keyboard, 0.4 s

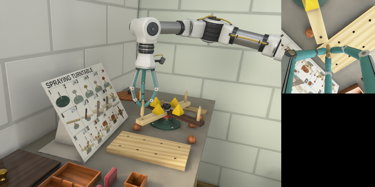R 25 315 858, -1 100 0, 5 0 -100, 9, tips 0 -9 199, 10 6 199, -10 6 199. Base. Camera 1270, 2 30 95, 100 -5 0

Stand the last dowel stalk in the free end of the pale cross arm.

> d2 f5 w14 x9
